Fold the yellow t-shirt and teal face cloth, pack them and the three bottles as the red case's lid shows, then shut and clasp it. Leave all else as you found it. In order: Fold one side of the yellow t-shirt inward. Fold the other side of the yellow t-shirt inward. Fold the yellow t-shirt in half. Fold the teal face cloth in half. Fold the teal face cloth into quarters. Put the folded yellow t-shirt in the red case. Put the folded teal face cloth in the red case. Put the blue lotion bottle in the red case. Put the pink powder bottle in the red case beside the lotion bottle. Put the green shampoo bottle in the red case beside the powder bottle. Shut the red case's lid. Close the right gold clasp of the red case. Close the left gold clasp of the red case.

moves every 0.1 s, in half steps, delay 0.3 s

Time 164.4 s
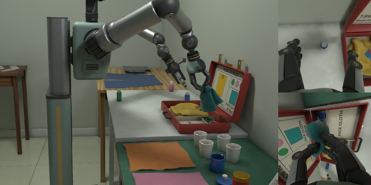C513 R578581621532594506406533487010t500479644i523499646m500506648r477497645e523486555 L571597730557582501501500400126t500576645i523426646m500426647r477426647e479507777

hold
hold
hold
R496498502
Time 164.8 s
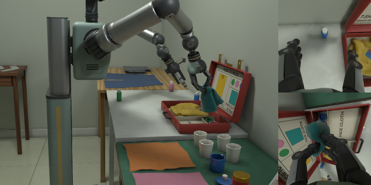C513 R579581621533594506407533487010t500479644i523499646m500506648r477497645e523486555 L571597731557582501501500400126t500576645i523426646m500426647r477426647e479508777

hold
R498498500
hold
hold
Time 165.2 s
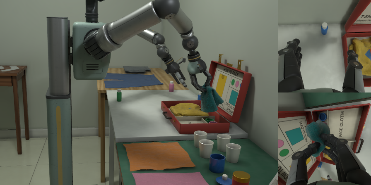C513 R578581621533594506407533487010t500479644i523499646m500506648r477497645e523486555 L571597731557582501501500400126t500576645i523426646m500426647r477426647e479508777

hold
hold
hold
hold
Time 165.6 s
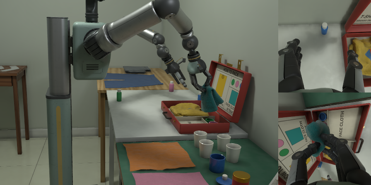C513 R579581621533594506407533487010t500479644i523499646m500506648r477497645e523486555 L571597731557582501501500400126t500576645i523426646m500426647r477426647e479508777

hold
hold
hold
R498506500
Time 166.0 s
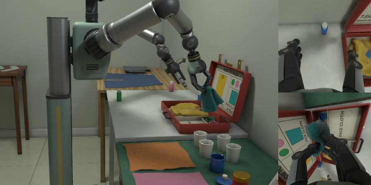C513 R579581621533594506407533487010t500479644i523499646m500506648r477497645e523486555 L571597731557582501501500400126t500576645i523426646m500426647r477426647e479508777

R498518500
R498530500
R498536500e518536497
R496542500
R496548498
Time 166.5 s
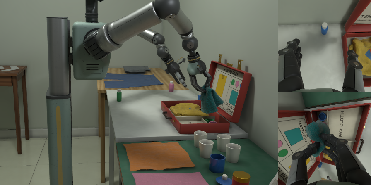C513 R579583621533594506407533487010t500479644i523499646m500506648r477497645e524487555 L571597731557582501501500400126t500576645i523426646m500426647r477426647e479508777

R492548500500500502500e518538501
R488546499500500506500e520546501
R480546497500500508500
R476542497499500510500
